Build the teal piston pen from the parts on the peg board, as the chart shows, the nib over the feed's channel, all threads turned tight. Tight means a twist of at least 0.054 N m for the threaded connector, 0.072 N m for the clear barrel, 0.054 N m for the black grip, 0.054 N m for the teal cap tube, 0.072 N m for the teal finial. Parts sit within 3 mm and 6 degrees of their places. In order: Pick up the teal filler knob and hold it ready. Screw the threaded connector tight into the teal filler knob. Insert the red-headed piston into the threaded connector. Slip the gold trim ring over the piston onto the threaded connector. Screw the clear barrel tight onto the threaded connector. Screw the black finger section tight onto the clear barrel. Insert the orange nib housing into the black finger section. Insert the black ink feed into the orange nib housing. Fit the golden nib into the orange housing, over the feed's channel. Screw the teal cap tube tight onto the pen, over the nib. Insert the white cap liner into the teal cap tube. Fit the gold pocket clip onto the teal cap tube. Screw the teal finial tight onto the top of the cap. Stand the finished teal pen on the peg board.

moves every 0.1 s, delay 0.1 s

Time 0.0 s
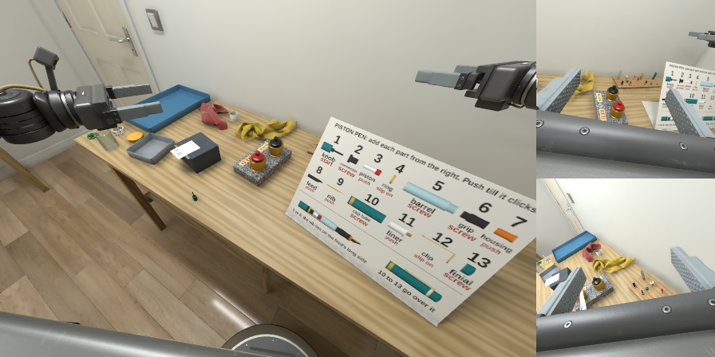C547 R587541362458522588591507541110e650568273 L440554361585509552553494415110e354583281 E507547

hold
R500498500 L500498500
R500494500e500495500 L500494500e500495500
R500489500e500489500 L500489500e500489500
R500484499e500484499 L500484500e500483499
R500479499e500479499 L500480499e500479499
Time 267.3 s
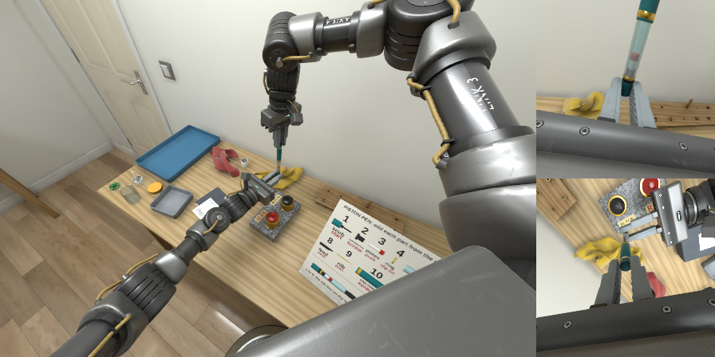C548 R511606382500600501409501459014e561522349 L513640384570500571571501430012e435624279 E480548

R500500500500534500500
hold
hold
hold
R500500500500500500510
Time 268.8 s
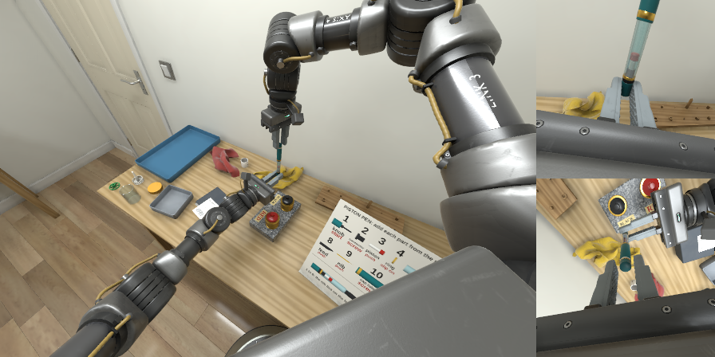C548 R511606382500600501435501424022e559516346 L513640384570500571571500430012e435624279 E480548

R500500499500443499500e501501500
R500500500500443500500
R500500500500443500500e501502501
R500499500500444499500
R500500500500443499500e500502501
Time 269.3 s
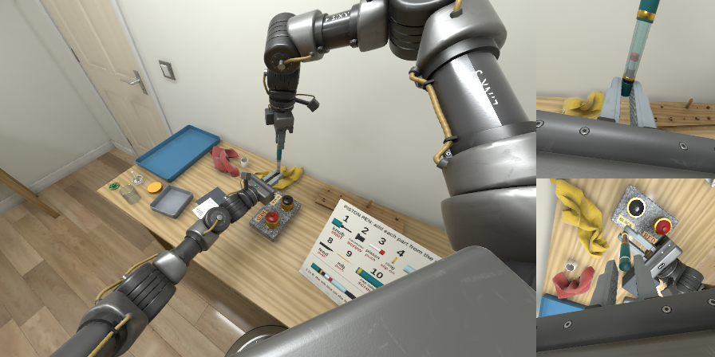C548 R511606382500600501534501406022e559516346 L513640384570500571571500430012e435624279 E480548

R499499499500443499500
R500500500500444500500e501500500
R500500500500443500500e501500500
R501500500500444499500e501502501
R500499500500444499500e500502501
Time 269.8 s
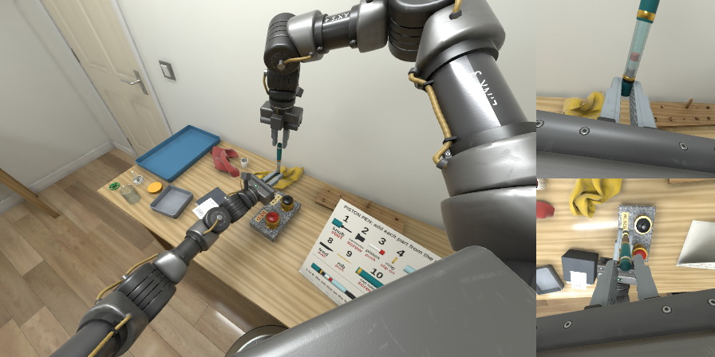C548 R511606382500600501598500482022e559516346 L513640384570500571571500430012e435624279 E480548

R500500500500443500500
R500500499500443500500e501500500
R500500499500443499500
R500500500500444499500e499500500
R500499500500444500500
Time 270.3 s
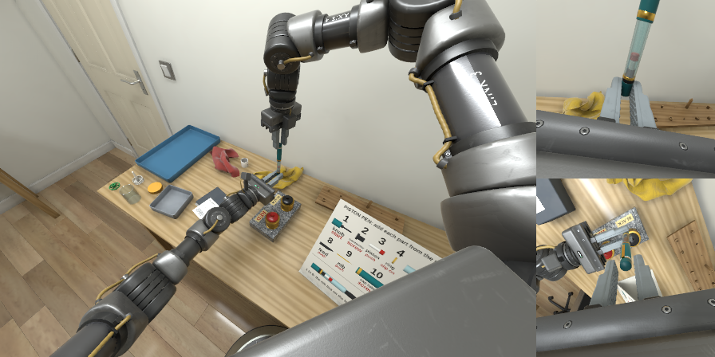C548 R511606382500600501565499576022e559516346 L513640384570500571571500430012e435624279 E480548

R500500500500443500500e502502501
R500500500500444499500
R500500500500443499500e500502501
R499499499500443500500
R500500499500447500500e502503501
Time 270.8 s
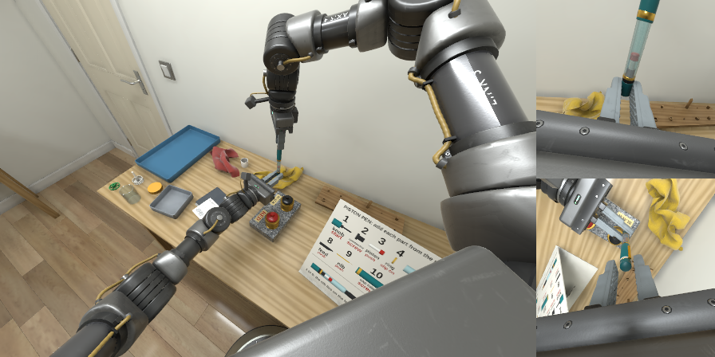C548 R511606382500600501477499597022e559516346 L513640384570500571571500430012e435624279 E480548

R500500500500467500500
R500500500500488500500
R500499500
R500500499500500500478
hold
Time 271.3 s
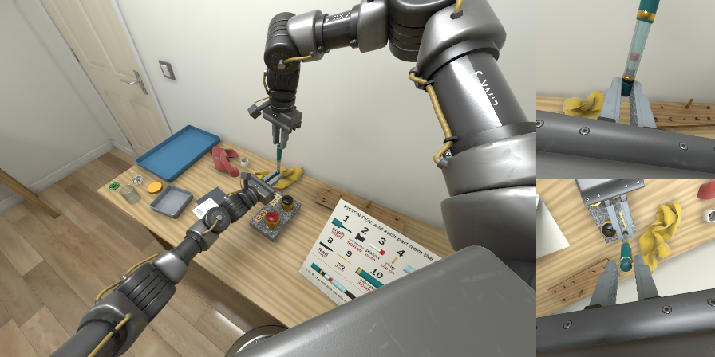C548 R511606382500600501432499573022e559516346 L513640384570500571571500430012e435624279 E480548

hold
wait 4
R500499500
hold
hold
R500500500500523500500
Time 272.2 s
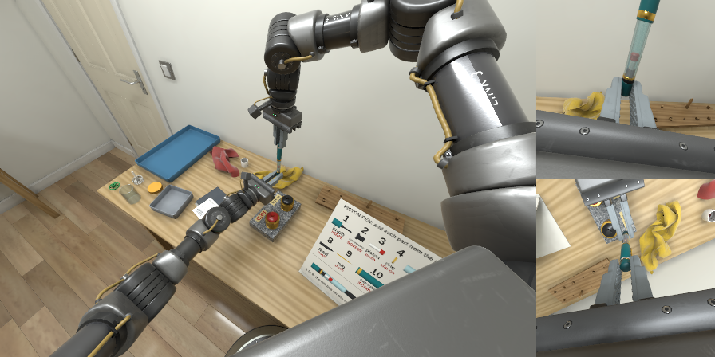C548 R511606382500600501432499574014e559516346 L513640384570500571571501430012e435624279 E480548

R500500500500546500500
R500500500500556500500
R500500500500557500500
R500500500500558501500e502502501
R500499500500557501500
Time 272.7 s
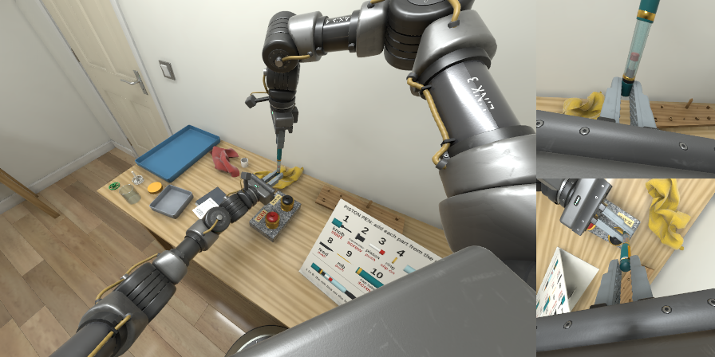C548 R511606382500600501511499599014e561520348 L513640384570500571571501430012e435624279 E480548

R500499499500556500500e499499500
R500500499500557500500e499500500
R500500499500557500500e499498499
R500500500500557500500e500501500
R500499500500557500500e499500500
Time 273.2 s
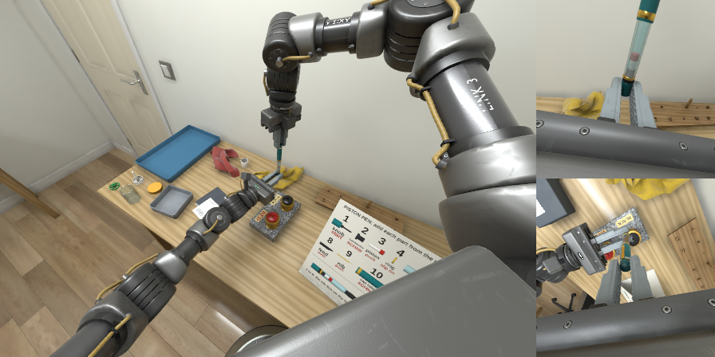C548 R511606382500600501587500550014e561520348 L513640384570500571571501430012e435624279 E480548

R500499500500557501500e500499500
R500499499500557501500e500497499
R500499499500557500500
R500500500500558500500e499500500
R500500500500558500500e499500500
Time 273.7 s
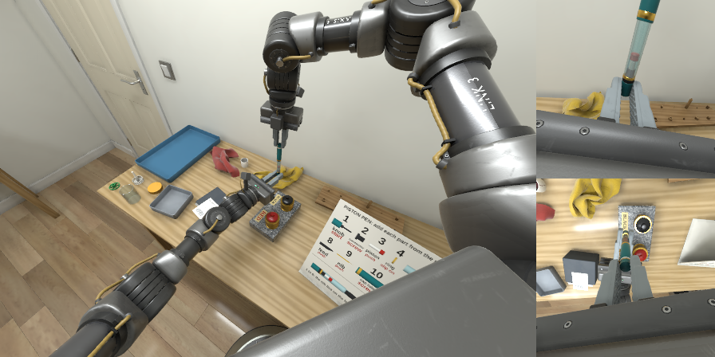C548 R511606382500600501581501441014e561520348 L513640384571500571571501429012e435624279 E480548

R500499500500557500500e499498499
R500499500500557501500e500500500
R500499500500557501500e500499500
R500500499500557501500e499501501
R500500499500558500500e499499500
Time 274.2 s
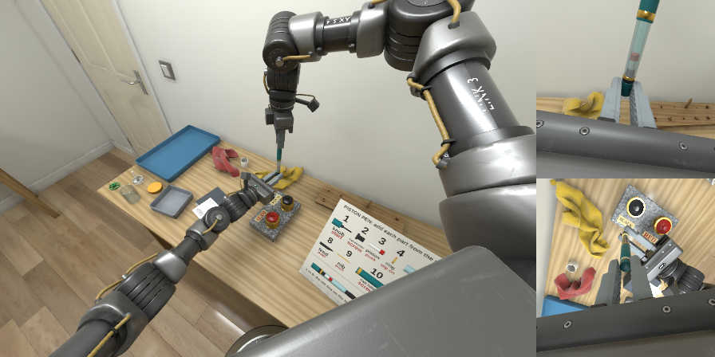C548 R511606382500600501501501400014e561520348 L513640384571500571571500429012e435623279 E480548

R500500500500558500500e500501500
R499499500500557501500e500500500
R500500500500557501500
R500499500500557500500e502506502
R500500500500554500500e500501500
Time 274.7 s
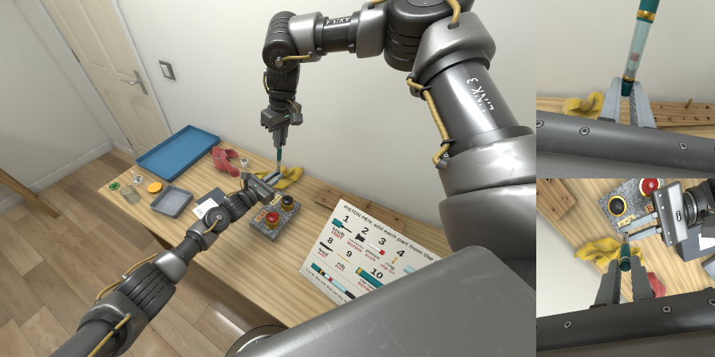C548 R511606382500600501409500459014e561522349 L513640384571500571571500429012e435623279 E480548

R500500499500534500500
hold
hold
hold
R500500500 L500500500500499500520
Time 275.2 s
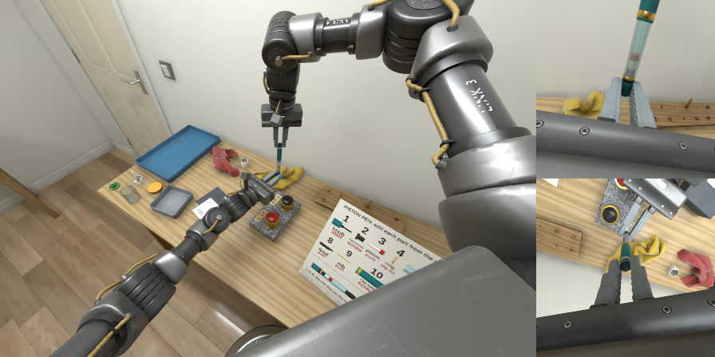C548 R511606382500600501400500498014e561521349 L513640384571500571571501429012e435624279 E480548

hold
hold
hold
hold
hold
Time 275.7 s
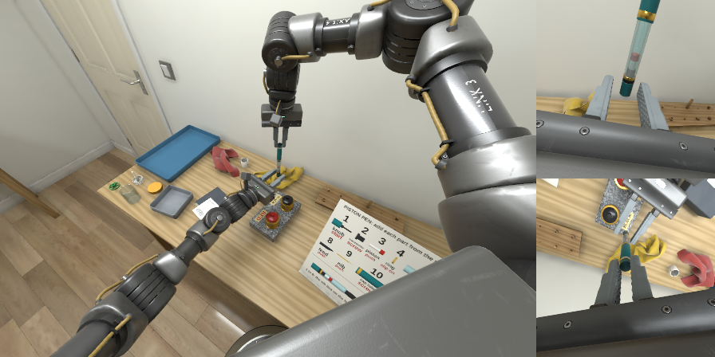C548 R511606382500600501400500499014e561521349 L513640384570500571571501430032e435624279 E480548

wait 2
R508500507 L493500493
R517501514 L486500486
R526504515500496500500e515501500 L482500482
R533508512500491500500e522500499 L483499482
R540513507500486500500e531502498 L484500483
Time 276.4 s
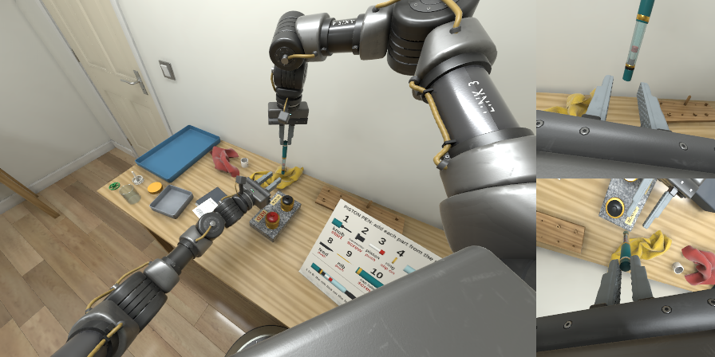C548 R519607387500600501400500494014e567522349 L507640378570500572572501430032e427628272 E480548

R544517503500483500500 L486499485
R546518501500482500500 L492500491
R545518500500482500500
R545518500500482500500 L500500500
R545518501500482500500e534515495
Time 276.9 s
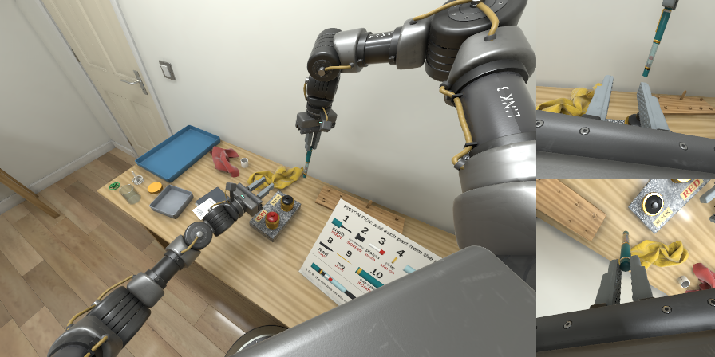C548 R542616388500600500407500464014e586526347 L502640373570500571571500430032e422630269 E480548

R546518501499482499500
R545519500499482499500e531517493
R541520500500482500500e528517493
R537523500500483500500e525519493
R528526500500488500500e518522496
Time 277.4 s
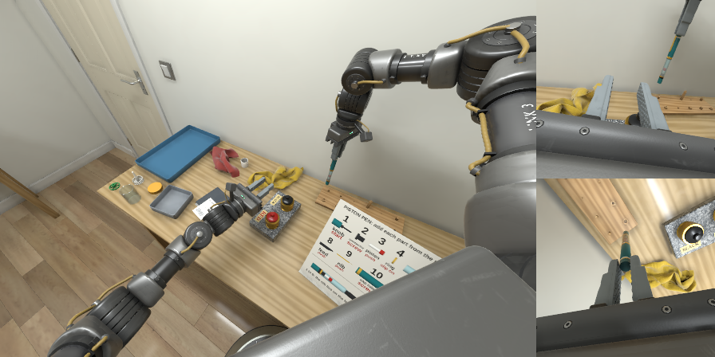C548 R566627388500600500424500435014e601535343 L502640373570500571571501430032e422630269 E480548

R518528500500493500500
R509530501e505523501
R503530500e500525503
R500528499e498520503
R500523500
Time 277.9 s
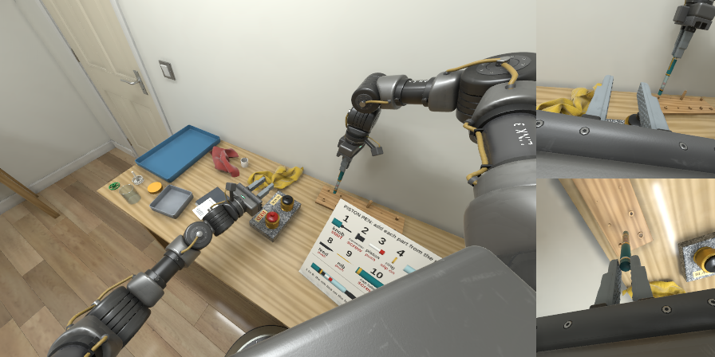C548 R573643388500600499430500428014e604547344 L502640373570500571571501430032e422630269 E480548

R500513500
R500504500
hold
hold
hold
R499502500
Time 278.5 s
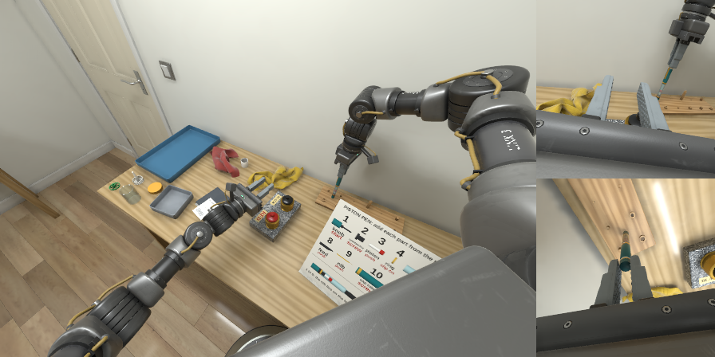C548 R573648389500600499430500428014e603549344 L502640373570500571571501430032e422630269 E480548

R499504500
R499504500
R500503500
R500502499
R500502499
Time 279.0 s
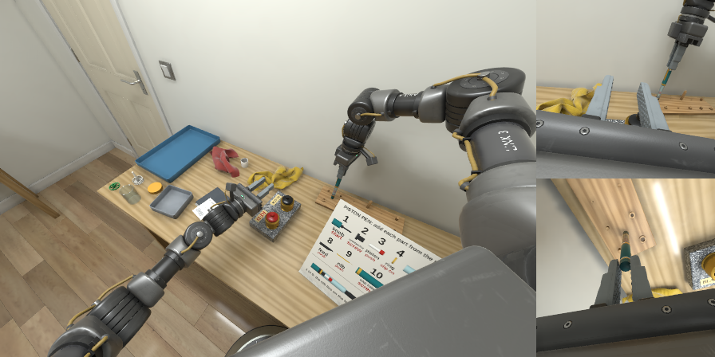C548 R573650389500600499430500428014e603551344 L502640373570500571571501430032e422630269 E480548

hold
hold
R499501500500500500520
hold
R500501500
hold
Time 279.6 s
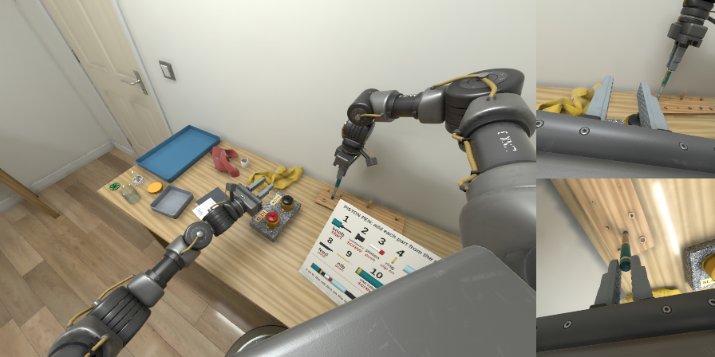C548 R573650388500600499430500428028e603551345 L502640373570500571571501430032e422630269 E480548

R500499500
hold
hold
hold
R500490500
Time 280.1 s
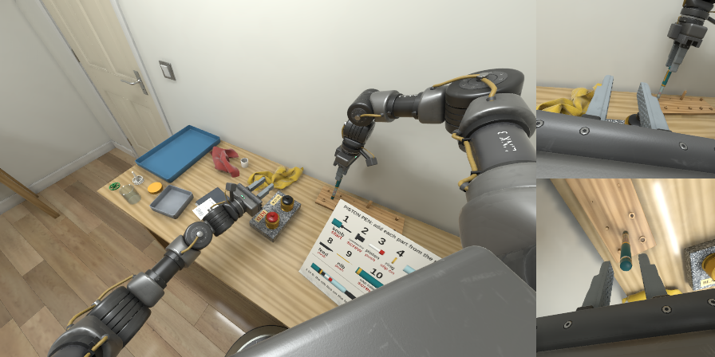C548 R573650389500600499430500428034e603551345 L502640373570500571571501430032e422630269 E480548

R500478500
R500469500
R500467499
R500471499
R500478500
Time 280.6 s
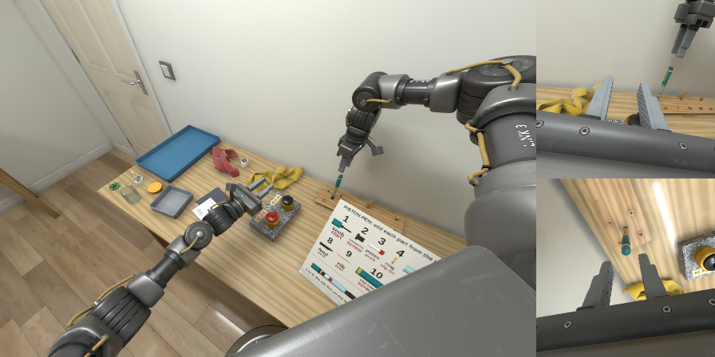C548 R573636389500600500430500428034e605543343 L502640373570500571571501430032e422630269 E480548

R500488500
R500496500
hold
hold
hold
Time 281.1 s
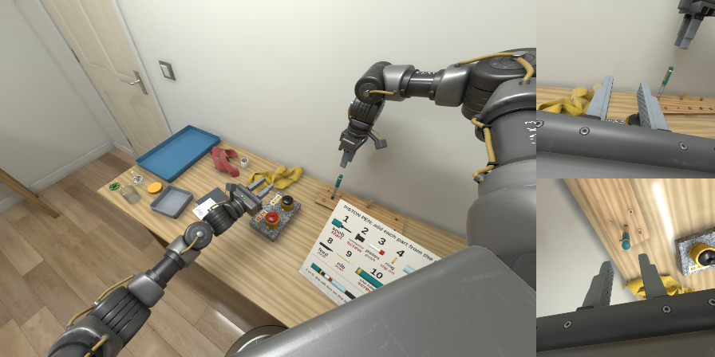C548 R573632389500600499430500428034e606542342 L502640373570500571571501430032e422630269 E480548

hold
hold
hold
hold
hold
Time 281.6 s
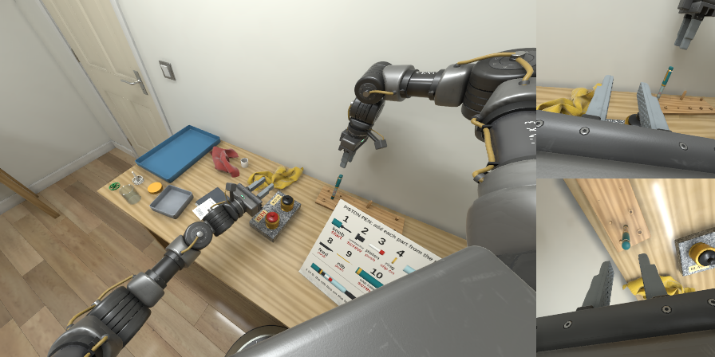C548 R573633389500600499430500428034e606542342 L502640373570500571571501430032e422630269 E480548

done
